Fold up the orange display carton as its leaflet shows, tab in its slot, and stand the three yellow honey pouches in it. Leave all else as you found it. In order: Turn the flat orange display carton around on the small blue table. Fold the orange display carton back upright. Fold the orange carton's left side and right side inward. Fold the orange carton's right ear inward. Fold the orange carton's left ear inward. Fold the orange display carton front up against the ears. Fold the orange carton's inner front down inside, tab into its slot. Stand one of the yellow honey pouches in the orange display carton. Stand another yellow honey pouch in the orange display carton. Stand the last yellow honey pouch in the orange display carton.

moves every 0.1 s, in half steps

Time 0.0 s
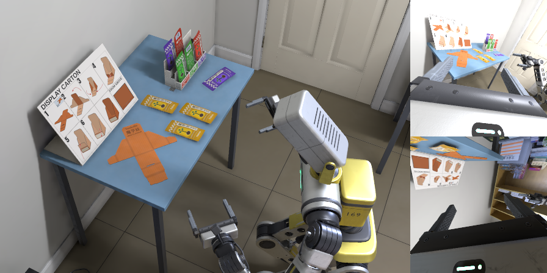C549 R554866583409507460540530413110e638910562 L507843465467507594594497533110e562899401

hold
R500496500 L500496500
R500488500e500488500 L500488500e500488500
R500476500e499474497 L500476500e502476501
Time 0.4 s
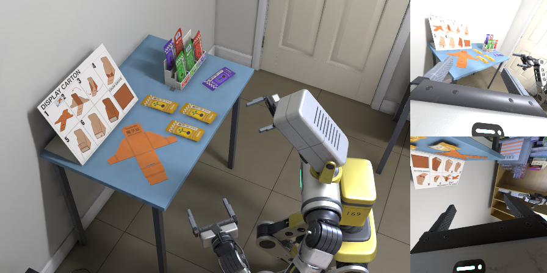C549 R554865583409507460540530413110e638909563 L507842465467507594594497533110e562898401

R500466500e499462497 L500466500e502464501
R500456500e501458503 L500456500e498458499
R500446500e500456510 L500448500e492452497
R500452500e500458507 L500452500e494454498
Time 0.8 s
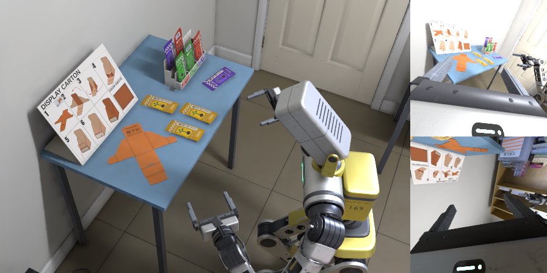C549 R554854583409507460540530413110e638900563 L507830465467507594594497533110e561889401

R500458500e500460500 L500458500e498458499
R500460500e501460498 L500460500e500460500
R500460500e500460500 L500460500e500460500
R500462500e499460497 L500462500e502462501
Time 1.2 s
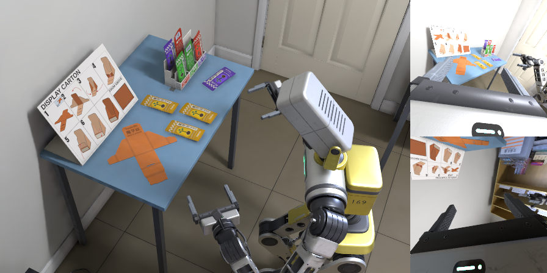C549 R554845583409507460540530413110e638891564 L507822465467507594594497533110e561880401

R500462500e499460497 L500462500e502460501
R500460500e500460500 L500460500e500460500
R500460500e500460500 L500460500e500460500
R500458500e499460502 L500458500e498458499
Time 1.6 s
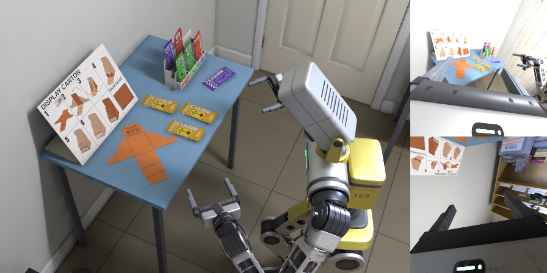C549 R554836583409507460540530413110e638882564 L507813465467507594594497533110e561871401

R500460500e500460500 L500460500e500460500
R500462500e501460498 L500462500e502462501
R500460500e501460498 L500460500e502460501
R500460500e498460499 L500460500e502460501
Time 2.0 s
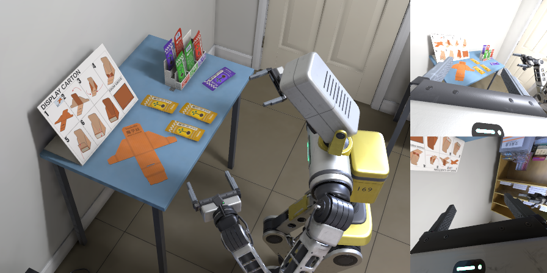C549 R554827583409507460540530413110e638873564 L507804465467507594594497533110e561862401

R500466500e500462493 L500466500e506464502
R500478500e501468488 L500478500e511472502
R500490500e500482493 L500490500e506486502
hold
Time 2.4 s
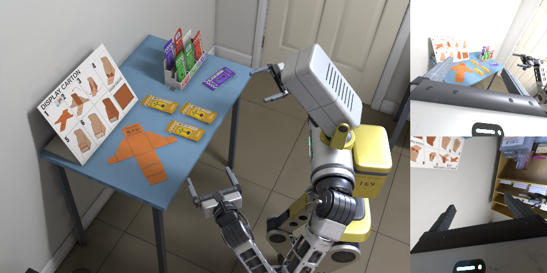C549 R554823583409507460540530413110e638867562 L507800465467507594594497533110e563856401

hold
hold
hold
hold
B505500496
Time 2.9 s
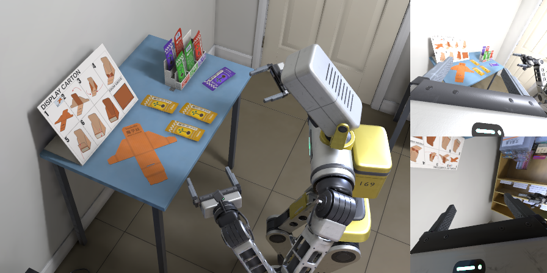C549 R554823583409507460540530413110e638867562 L507800465467507594594497533110e562857401

B515500487
L497500501 B528499477
B540499468
B549498460
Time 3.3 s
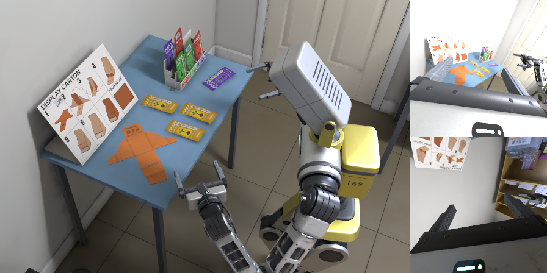C549 R549823588406507466534530411110e632867562 L495800473473507596596497527110e546856406

R499500502 L498500503 B556498453
B561497449
B563497448
B562497449
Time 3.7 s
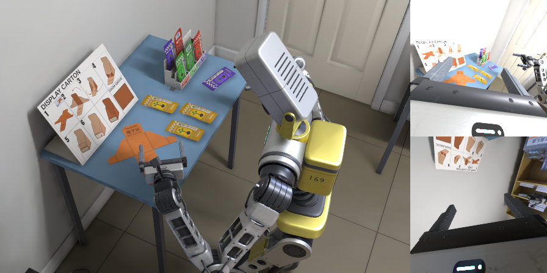C549 R539823601402507481520530407110e616867563 L468800497488507599599497512110e508856422

B559497452
B553498456
B544499463
B534499471
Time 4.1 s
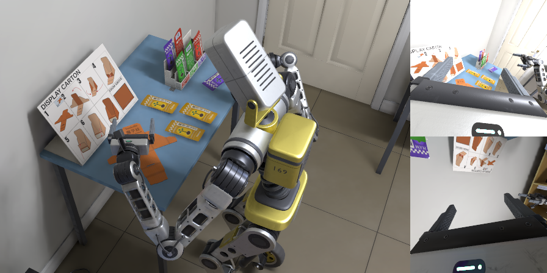C549 R531823615400507494508530405110e603867566 L446800521502507600600497498110e476856441

L502498497 B523499481
R501500498 B510500491
L502500497
R502498497 L503498495
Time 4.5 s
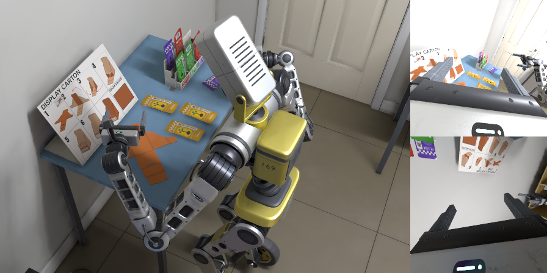C549 R529823618400507498504530405110e600867567 L441800527506507600600497495110e469856447

hold
hold
hold
hold
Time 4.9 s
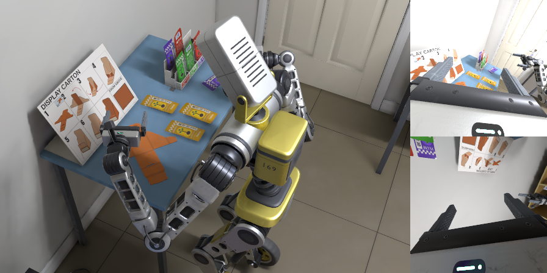C549 R530823618400507498504530405110e600867567 L442800527505507600600497495110e469856446

R443536502517480478492 L523564487492526497460
R386574505535462456500 L546626471488552492460e556534485
R367588504546464447500 L554642459497560476460e569540491
R375586499558476447500 L556632449504558462460e569536491
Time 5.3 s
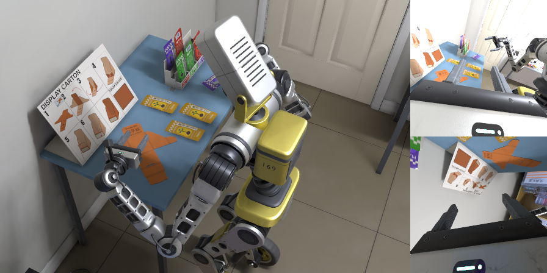C549 R510836619408534482533545417102e599863588 L449821521535509593593488466059e479862444

R389580497568488457500 L552618441512546447500e577532490
R399576496575494468500e457476575 L543606440515530435500e583530491
R411566495577496480500e437510529 L535598442512516429500
R424552492581498492500e443528495 L528594441510502425500
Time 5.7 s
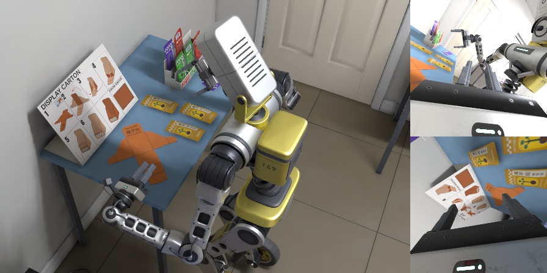C549 R485854618422562508553573457102e590858605 L460847507552474581565451442030e497869442

R430540486584498501500 L523594441507488422500
R440528478587494511500 L520600439499474420500
R447518471590488517500 L514606437487464419500
R455510462590482520500e518520445 L512616436474456424500
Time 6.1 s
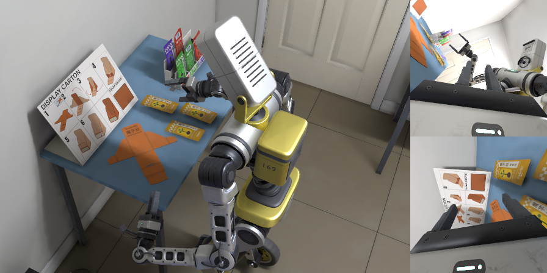C549 R472860613416539537547587514102e585865597 L463869493510457590536417457030e522868437

R460502456591474523500e526510455 L513622434462452431500
R463504444588460524500e528502473 L514618437456456441500
R468512433584450518500 L515604442457464454500
R472518430579442512500 L511580455462474467500
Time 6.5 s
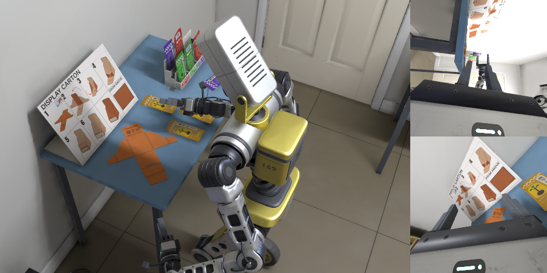C549 R465860603404506527524567570102e590866591 L466891481472487595508401489030e542859431

R476520433575438510500 L510556468470484480500
R477520438572434508500 L506528485485492490500
R477518438570430504500 L501508496495498497500
R479518438569430501500
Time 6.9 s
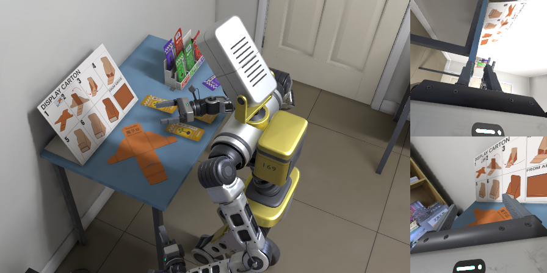C549 R459865587404500471472512595102e585860605 L467899477464504593499400503030e546856429

R486522439568430500500e430444593
R492528448570432497500e422440580
R493534457573434492500e414434570
R493534461574436487500e404436556
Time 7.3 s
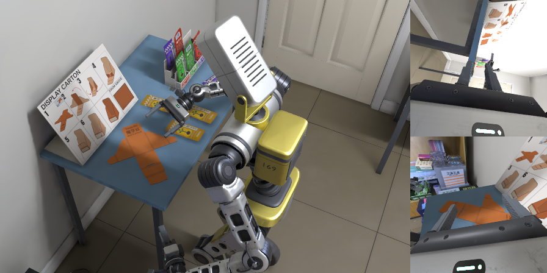C549 R457871576426524438433474569102e569847622 L467899477464504593499400503030e546856429

R491534463576440484500e396442536
R490534462579446483500
R488536461583450481500
R488536465587456479500
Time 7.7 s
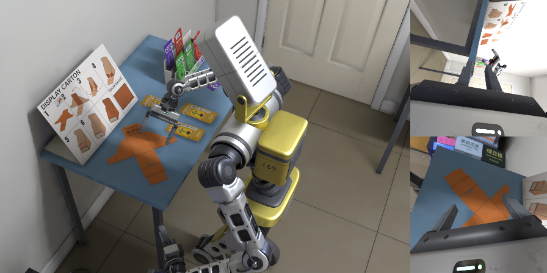C549 R455879567459570441410459513102e545836626 L467899477464504593499400503030e546856429

R486532471588462480500
R485524480592470482500
R483516486592478485500
R483508486584484490500
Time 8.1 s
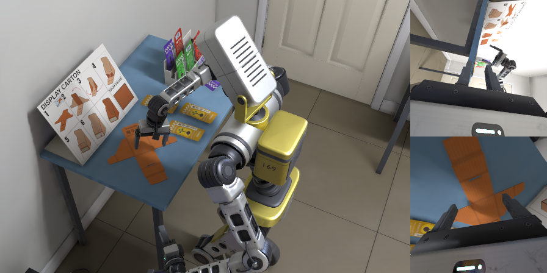C549 R452885562480598494407479469102e516826614 L467899477464504593499400503030e546856429

R487504484575488493500
R491498489558492496500
R493494493539494500500
R497496498519498501500
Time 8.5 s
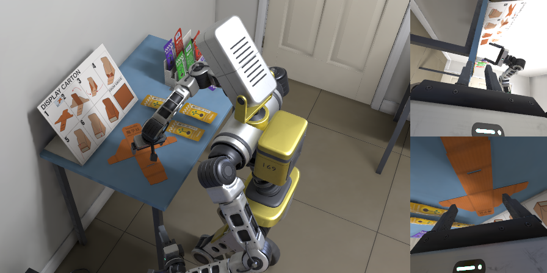C549 R449884560482591537410499457102e502821597 L467899477464504593499400503030e546856429

hold
R501500498
hold
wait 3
R501502498
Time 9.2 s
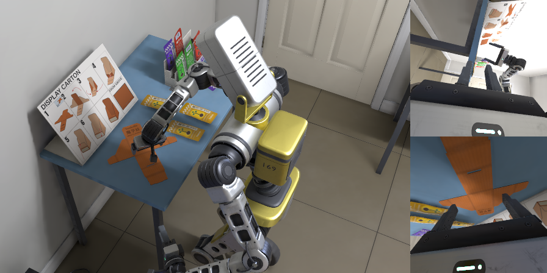C549 R449884560482591538409500458102e502821596 L467899477464504593499400503030e546856429

hold
R501500498
hold
hold
R496536502
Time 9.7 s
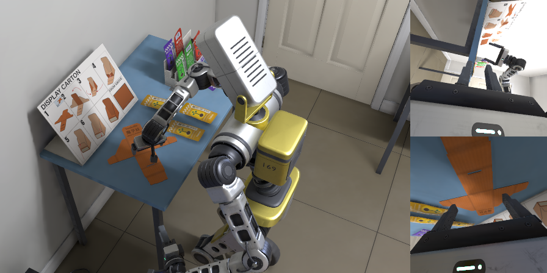C549 R449885559482591538409499458102e502821596 L467899477464504593499400503030e546856429

R494568505
R496568507
R498550503
R500534500
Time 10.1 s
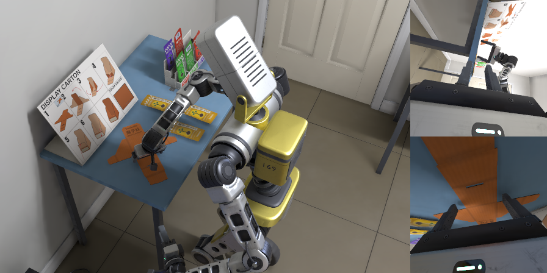C549 R449899560482591538409500458102e503828593 L467899477464504593499400503030e546856429

R500520500
R500510500
hold
hold
R500502500501500498474
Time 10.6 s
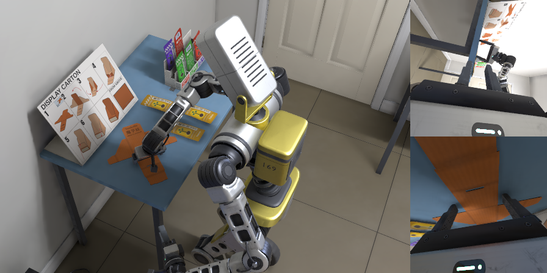C549 R449900560482591538409500458102e503829592 L467899477464504593499400503030e546856429

hold
hold
R502504501500500500500
hold
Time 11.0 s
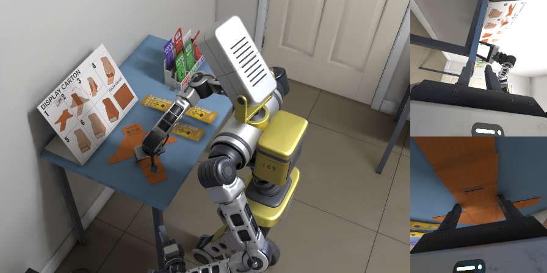C549 R448900560482591538409500457083e503829592 L467899477464504593499400503030e546856429

R502502501
R503502499500498500490
R507500490500486500500
R510500478498472499500
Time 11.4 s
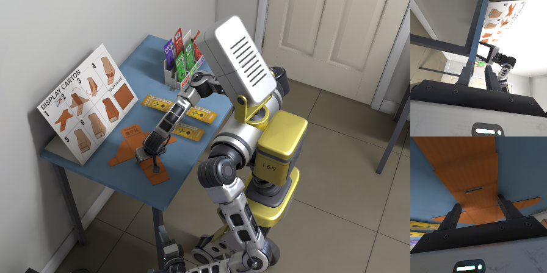C549 R449900559479590537413499451083e503829593 L467899477464504593499400503030e546856429

R511500466499460497500
R513500460500454500500
R515502460500450500500e498484511
R517500461500450500500e498486511
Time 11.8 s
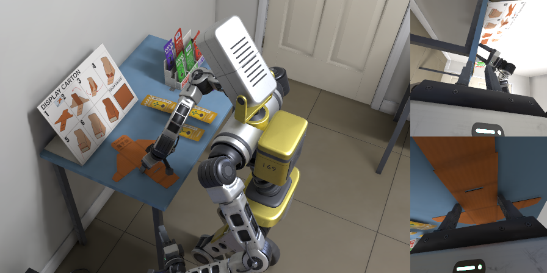C549 R452900550467590527435499424083e503827595 L467899477464504593499400503030e546856429

R515500460501452498500e500490507
R514500459499452497500e499490504
R514502459499450497500e498490503
R515502460500452500500e498490506
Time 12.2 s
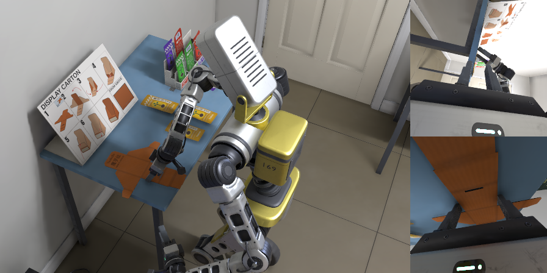C549 R455900541460591514468500405083e503825596 L467899477464504593499400503030e546856429

R518502459500452500500
R519500457500452500500
R516500458500452500500
R516500458500452500500
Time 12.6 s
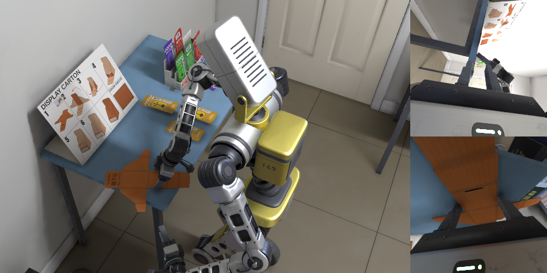C549 R459900532458591499504501400083e502823596 L467899477464504593499400503030e546856429

R514502461498454499500
R512502467498460499500e494484498
R510500478500472500500
R508500484500482500500
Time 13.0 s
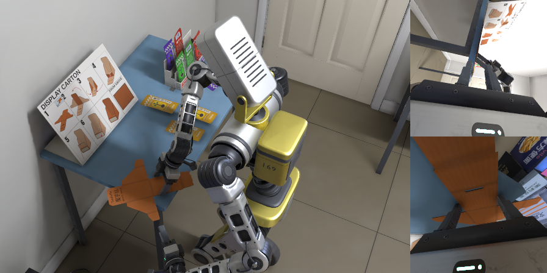C549 R462900526460591487530500405083e501820596 L467899477464504593499400503030e546856429

R502500494
hold
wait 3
R499500502
hold
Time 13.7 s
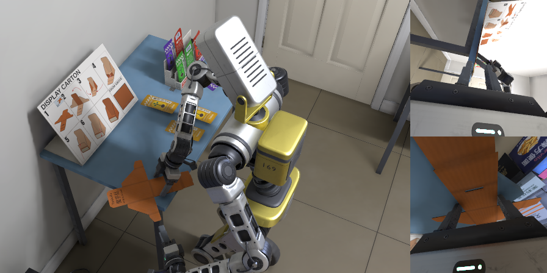C549 R462900525460591486532500405083e501820596 L467899477464504593499400503030e546856429

hold
hold
R500500500500500500512
R500498500
hold
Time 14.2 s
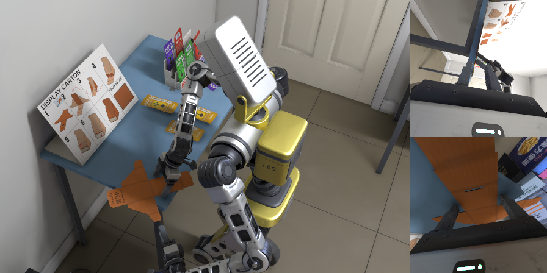C549 R462900525460591487532500405095e501820596 L467899477464504593499400503030e546856429

hold
R498474503500494500500 L495502511
R497426508500484500500 L484506530
R496404517499466502500e506414541 L478508543
